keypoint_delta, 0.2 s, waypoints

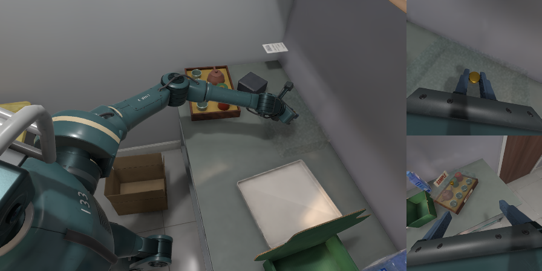R 106 546 -247, 77 63 -3, -4 -1 -100, 110. L 364 742 689, 70 61 38, 47 0 -88, 23. Base. Camera 1479, 2 79 61, 100 -2 0

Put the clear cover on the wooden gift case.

R500500500 L497465503490500520512500479 B500500500
